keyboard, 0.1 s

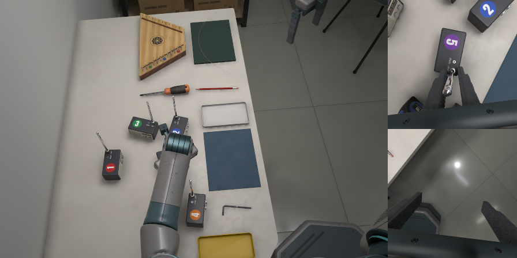R 362 913 944, 0 100 0, 77 0 64, 128. L -109 1055 463, -13 97 18, 80 0 60, 23. Camera 1126, -4 86 51, 100 4 0

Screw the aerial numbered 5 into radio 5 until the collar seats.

L> d1 w1 q11
